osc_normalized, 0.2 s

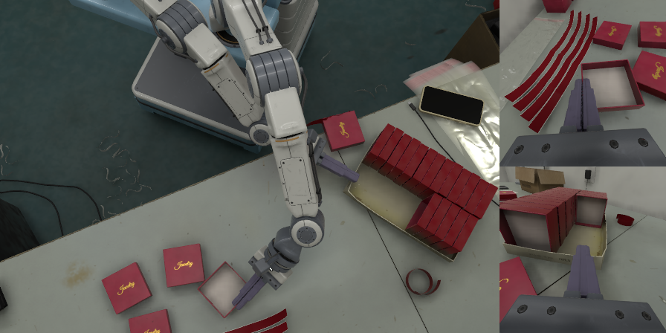R 527 590 33, 6 97 -22, 100 -6 0, 0. L 898 451 61, 76 -29 -58, -39 -92 -4, 1. Camera 884 481 1096, -26 -12 -96, -38 92 -1

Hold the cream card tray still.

[0.001, -0.002, 0.000, 0.000, 0.000, 0.000, 1.00, -0.084, 0.147, 0.077, 0.243, 0.027, -0.014, 1.00]
